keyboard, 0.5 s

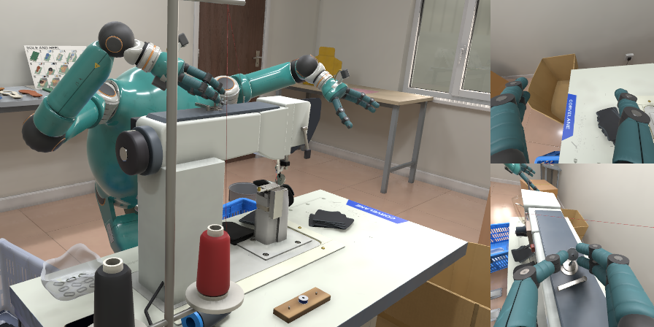R -59 161 1057, 86 47 20, 37 -30 -88, 11, tips 0 -14 145, 12 14 147, -12 14 146. L 371 255 1446, 71 55 -44, -65 27 -71, 126, tips 0 75 145, 12 -74 147, -12 -74 147. Base. Camera 586, 2 29 96, 100 -6 0

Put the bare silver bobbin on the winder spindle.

R> f13 z2 thumb 0 -2 1 index 0 1 0 middle 0 1 1
